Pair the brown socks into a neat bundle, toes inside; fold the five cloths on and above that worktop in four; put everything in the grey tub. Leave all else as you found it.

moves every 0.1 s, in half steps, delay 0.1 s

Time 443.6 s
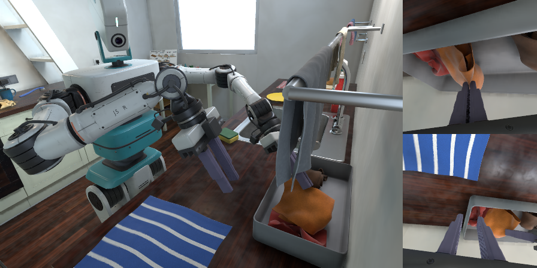C526 R512588358544589490547487588031e413553352 L569611381538565434570526566002e522555496

L511516518502498499500
L511518518504498499500
L511520516504498501500
L511520516504498501500
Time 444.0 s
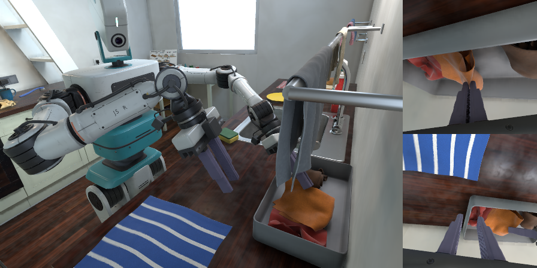C526 R512588358544589490547487588031e413553352 L571614385539566436569524568002e523556499

L511520516504496501500
L510522514504496501500
L510524514504498501500
L508524512504498501500
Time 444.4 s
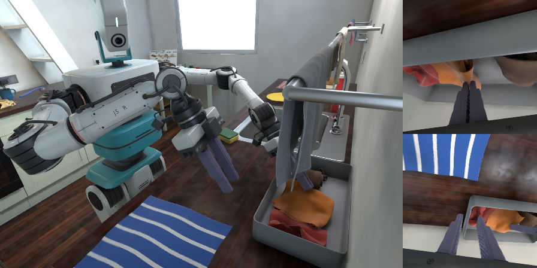C526 R512588358544589490547487588031e413553352 L574619388540569439567523570002e523558499

L510522512504496501500
L507522511504496501500
L504520507504498499500
L505516505502498499500
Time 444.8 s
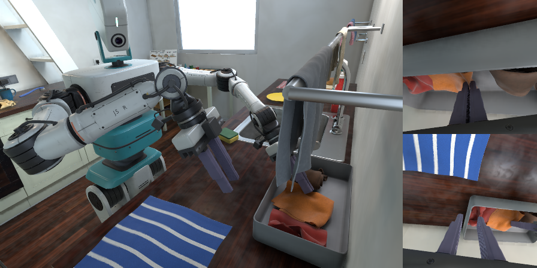C526 R512588358544589490547487588031e413553352 L575624391541571443566521573002e523560499

L505512503502498499500
hold
L499502502
L499502502e500490500
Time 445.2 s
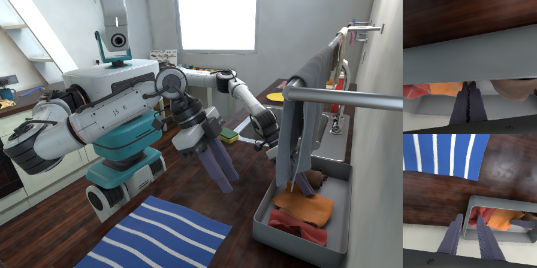C526 R512588358544589490547487588031e413553352 L576626391542571444565519574002e523561498

Le500496500
L500502500501500502500
hold
hold
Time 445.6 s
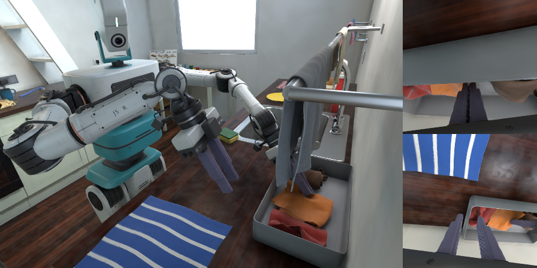C526 R512588358544589490547487588031e413553352 L576627392542571444565519574002e523560498

R498500501 L496492495502498499500
R495498504 L493484489504496499500
R491498505498500499500 L491472484505496496500
R489496505 L489464482505494496500
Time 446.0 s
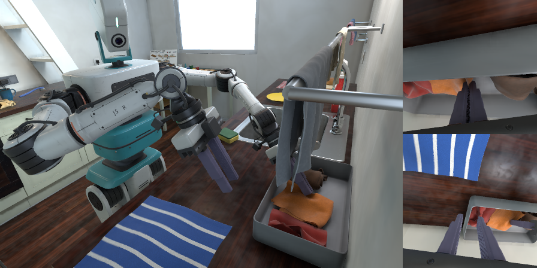C526 R511588359544589490547487588031e413553351 L575625391543572446564518575002e522559496

R488496508499500498500 L487458483508494498500
R486496510499500496500 L485456483510492497500
R484498511496496495500e477500492 L488452487510492497500
R485496512496492493500e473498491 L489450491509492495500
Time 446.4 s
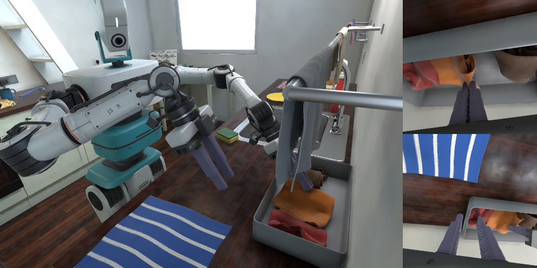C526 R509587360545588488546488588031e410554350 L573616387547574452560513579002e520553490

R485496514495490491500 L490448492508492498500
R484498519495486489500 L488448495510492497500
R484496519495486489500 L489446497510492497500
R484496519495486489500 L489448499510492497500
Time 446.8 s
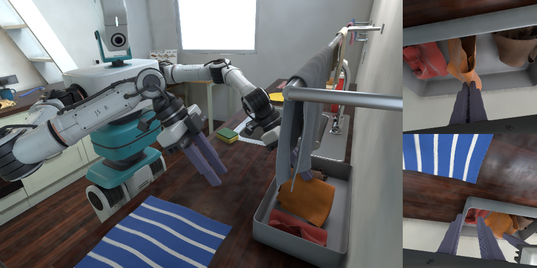C526 R505586364553584489538488592031e403554348 L570605385551576460556506583002e516547484

R487498520494484487500 L490452503508492498500
R486498518491484484500 L493454504506494498500
R484498519491484482500 L494456508504494501500
R485498521490484480497 L492458510503494503500
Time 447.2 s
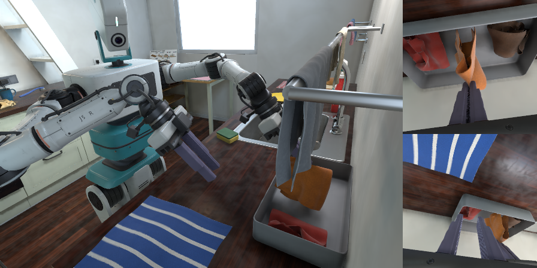C526 R502585368562578491526490596031e394557346 L568594385554578468551500586002e512541480

R487500522488484480500 L492460510501494502500
R487502522488482480496 L491462513501494502500
R487502522490482480500 L492464515501494502500
R486502525490484480500 L488468516501494502500
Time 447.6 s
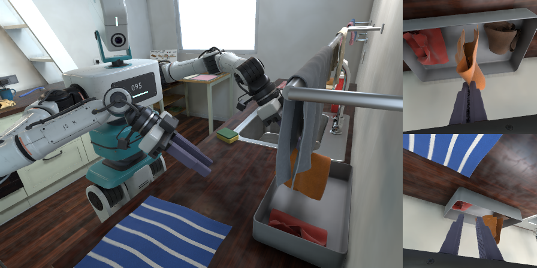C526 R499585372573568493515494599027e383560346 L567586387554579471548500588002e511536480

R488500526492484479500 L486470518503488503500
R490500525496484478500 L486472523503484503500
R492500525500484477500 L478472525501480504500
R493500527502484477500 L471476529501476504500
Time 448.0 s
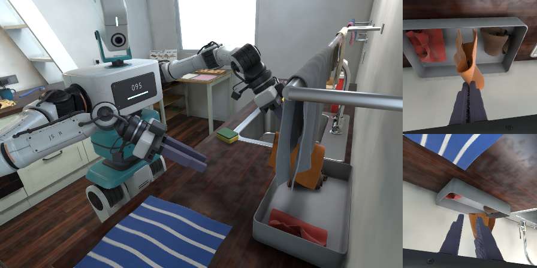C526 R496585378585553500500500600027e372563347 L563578392555580476540500592002e510531481

R493500527504484476500 L463478533501476504500
R493502529504484476500 L462480535503476503500
R493500529502486477500 L463478537501476504500
R493500529502486477500 L461478538502476506500e489472505
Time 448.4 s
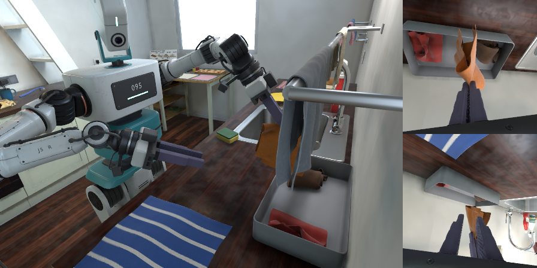C526 R495585384592537512488499599027e363564349 L556573399556582487523500597002e509526482

R496500530504484476500 L463478537502474506500
R496500530506484476500 L464478535502474506500
R496500530506486478500 L466478534501474504500
R496500532506486478500 L468476534501472504500
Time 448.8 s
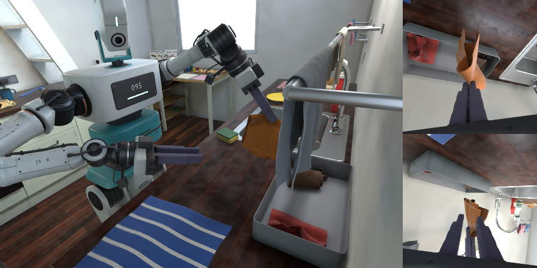C526 R493585391595519523476500597027e358568351 L547568407554584497504501600002e506521483

R496498532508488475500 L468474534501472504500
R498500530508488477500 L470474533501472504500
R499502527507490479500 L471478531499474504500
R499502525505490482500 L474480528499476504500e484480502
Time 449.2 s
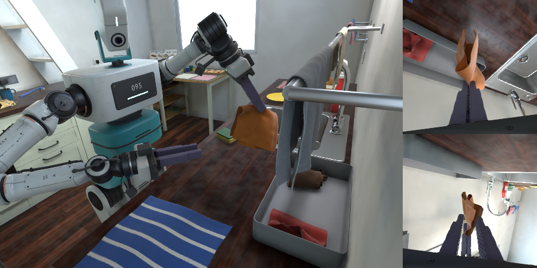C526 R492585398594501533467500594027e357581355 L540562415551585509483500599002e504517483

R500502521505492486500 L482484524501482504500e482478501
R500500515503494489500 L486486516501486502500e485484500
R500500508502496493500 L492492508
hold
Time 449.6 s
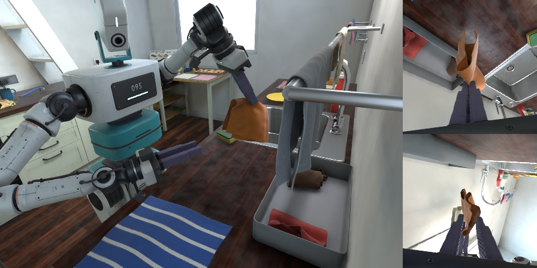C526 R492585402591489539461501592027e357591359 L536558420548587515469500595002e500513483

hold
hold
hold
hold
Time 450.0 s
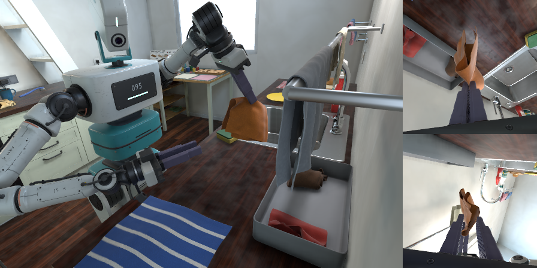C526 R492585403591488540460501592027e358592359 L535558420547587516468500595002e500513483

L502502501
hold
hold
hold
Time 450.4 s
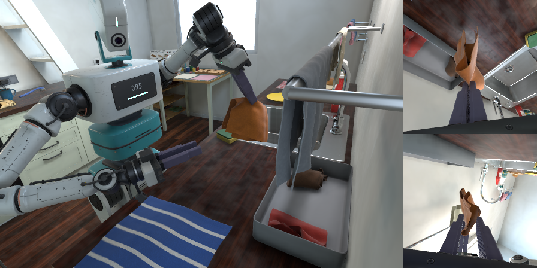C526 R492586403591488540460501592027e358592359 L536558420547587516468500595002e501513483

hold
hold
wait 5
R503500510501502498500
R507498517501506498497
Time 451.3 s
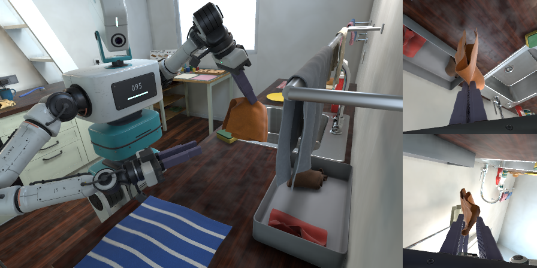C526 R492586403591488540460501592027e358591359 L536558420547587516468500595002e501513483

R513498523501508498500
R516496527501510496500
R517494531502512493500
R517492531502512493496
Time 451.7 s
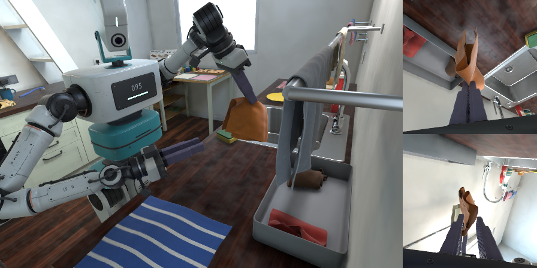C526 R495585408593485534465501594024e360601365 L536558420547587516468500595002e501513483

R517492531502514493500
R516494529502514493500
R513492525502512493500
R513492523502512493500
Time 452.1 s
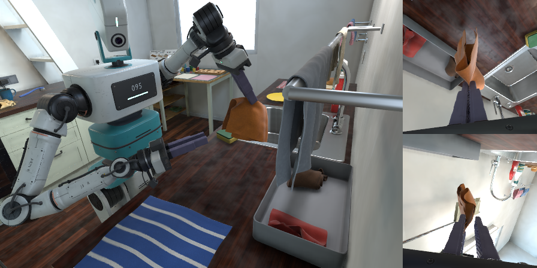C526 R498583414595479524475501597020e364616378 L536558420547587516468500595002e501513483

R516492520501508496500
R521492517499504498500
R527492509
R530492504
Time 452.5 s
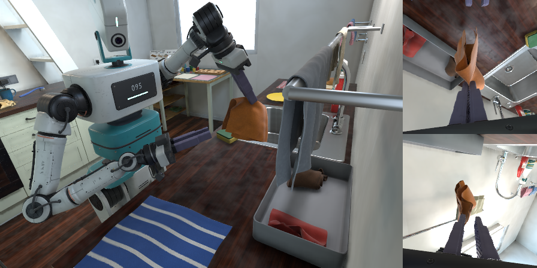C526 R502582419595476518482501598020e370623388 L535558420547587516468500595002e501513483

R527494501
R520496499
R510498499
R502500501
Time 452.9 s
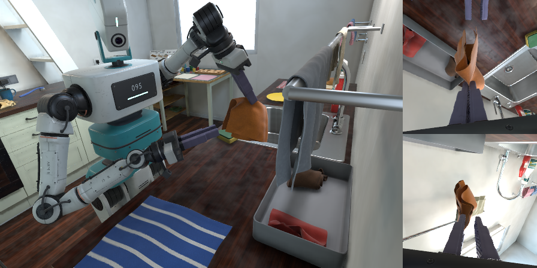C526 R508580419595475518482501598020e377624387 L536558420547587516468500595002e501513483

hold
hold
R504498499
R508498500
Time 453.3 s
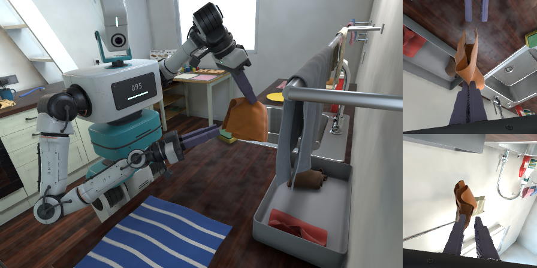C526 R508580419595476518482501598020e377624387 L536558420547587516468500595002e501513483

R513498503
R518496503
R519494503
R518496503
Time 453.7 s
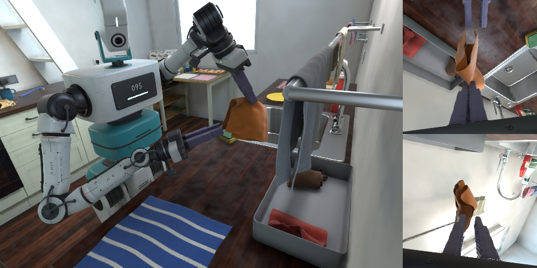C526 R512579420595475518482501598020e380624387 L536558420547587516468500595002e501513483

R518494503
R518494503
R519496503
R519496503
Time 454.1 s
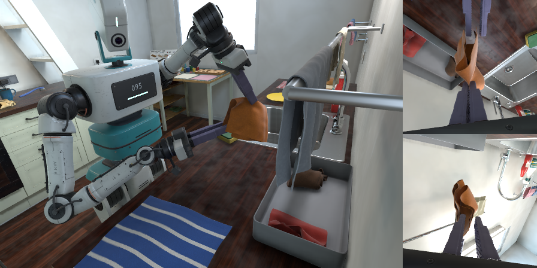C526 R516578421595475518482501598020e385624387 L536558420547587516468500595002e501513483

R513496503
R509498502
R504500501
hold
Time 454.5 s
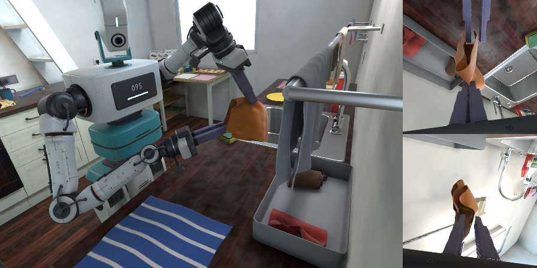C526 R518577421595475518482501598020e389624387 L536558420547587516468500595002e501513483

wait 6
R500500500500500500480
hold
hold
hold
hold
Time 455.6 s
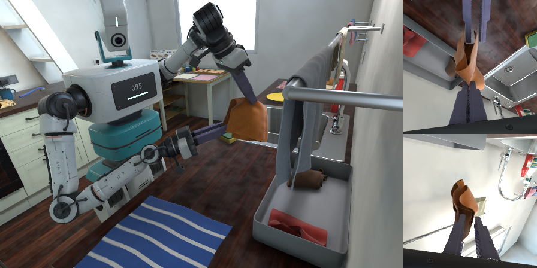C526 R519577421595476518482501598020e389624387 L536558420547587516468500595002e501513483

hold
L500500500500500500533
hold
hold
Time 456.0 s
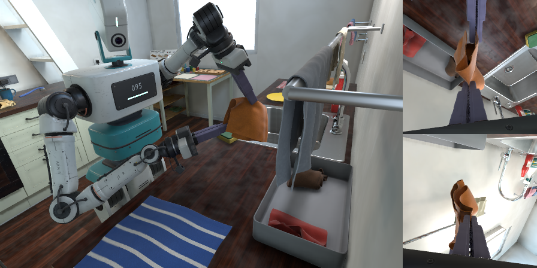C526 R519577421595476518482501598003e389624387 L536558420547587516468500595002e501513483

hold
hold
hold
hold
